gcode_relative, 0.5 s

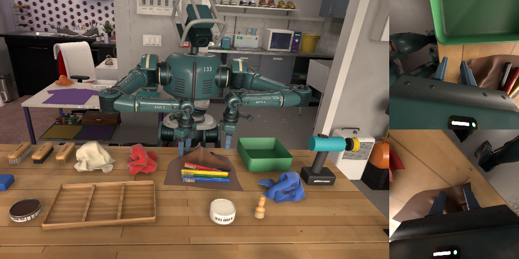R 335 -33 20, 0 -1 -100, -84 55 -1, 43. L 304 160 40, -1 0 -100, 98 -18 -1, 31. Base. Camera 1350 -55 604, -90 5 -43, 3 100 6

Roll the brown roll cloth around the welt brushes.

T1 G91 G1 X0.0 Y0.0 Z-1.5
T2 G91 G1 X1.8 Y1.7 Z23.3 A-0.1 B-0.2 C9.4 S39.5
